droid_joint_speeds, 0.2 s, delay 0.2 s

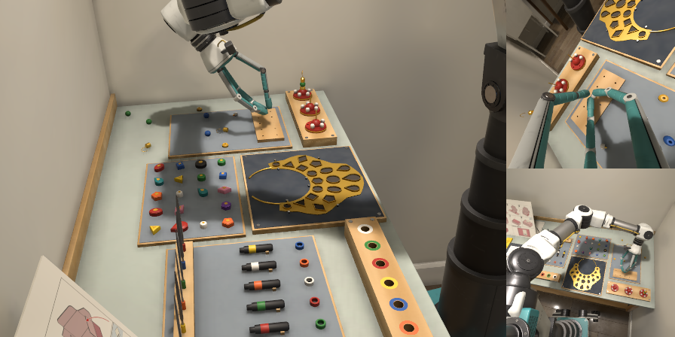R joints -51 64 -117 78 66 90 91, -408 -382 64, 29 57 -77, -6 -79 -61, 7, tips 0 -9 199, 9 5 201, -9 5 200. Torso joints 434. Base. Camera 787 -716 658, -83 21 -53, 27 96 -4

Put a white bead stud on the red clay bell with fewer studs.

[0.22, -0.22, -0.14, -0.36, -0.42, 0.32, 0.60, 1.00, 0.000, 0.000, 0.000, 0.000, 0.000, 0.000, 0.000, 0.000, 0.000, 0.000, 0.000, 0.000, 0.00]
